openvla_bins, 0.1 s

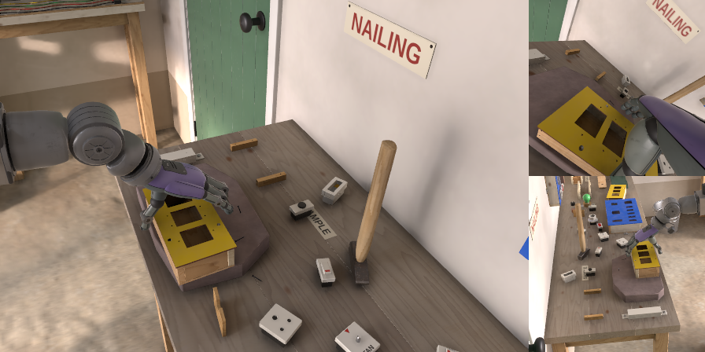R -136 66 736, -3 79 61, 90 -25 37, 93, tips 15 -22 116, 21 115 112, 4 117 116, -12 117 112, -29 112 90. Base. Camera 601, 3 -79 -62

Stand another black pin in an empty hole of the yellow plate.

128 131 130 128 128 128 255 128 128 128 128 128 128 128 128 128 128 128 128 128 128 128 128 128 128
